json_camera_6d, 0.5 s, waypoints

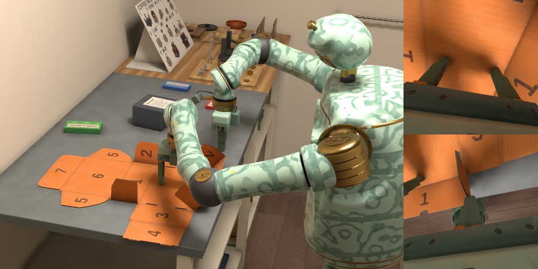R 57 35 1899, -4 90 42, 21 -41 89, 0. L -67 136 1845, -5 90 43, 97 14 -18, 84. Base. Camera 1781, 5 -90 -42
{"right": {"position": [0.057, 0.035, 1.899], "rotation": [-0.977, -0.125, 0.175, 0.212, -0.408, 0.888], "gripper": 0.000}, "left": {"position": [-0.067, 0.136, 1.845], "rotation": [0.219, -0.410, 0.886, 0.974, 0.141, -0.175], "gripper": 0.084}, "base": [0.000, 0.000, 0.000]}

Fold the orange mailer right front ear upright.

{"right": {"position": [0.017, 0.015, 1.902], "rotation": [-0.975, -0.154, 0.162, 0.213, -0.411, 0.887], "gripper": 0.000}, "left": {"position": [-0.067, 0.147, 1.850], "rotation": [0.215, -0.411, 0.886, 0.975, 0.144, -0.171], "gripper": 0.084}, "base": [0.000, 0.000, 0.000]}
